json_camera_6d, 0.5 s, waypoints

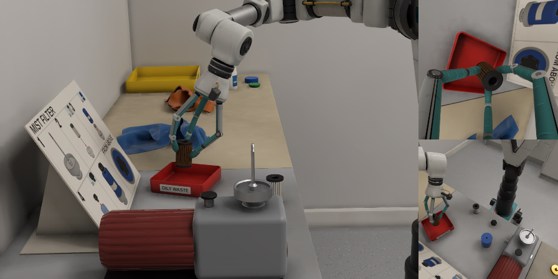R -59 24 1555, -40 88 25, -82 -46 34, 35, tips 0 -22 199, 21 13 199, -21 12 199. Camera 577, -3 -95 -30
{"arm": {"position": [-0.059, 0.024, 1.555], "rotation": [-0.417, 0.068, -0.906, -0.817, -0.464, 0.341], "gripper": 0.035, "thumb": [0.000, -0.022, 0.199], "index": [0.021, 0.013, 0.199], "middle": [-0.021, 0.012, 0.199]}}

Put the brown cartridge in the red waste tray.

{"arm": {"position": [-0.056, 0.061, 1.567], "rotation": [-0.433, 0.113, -0.894, -0.840, -0.409, 0.355], "gripper": 0.020, "thumb": [0.000, -0.005, 0.194], "index": [0.001, 0.000, 0.191], "middle": [0.000, -0.005, 0.190]}}
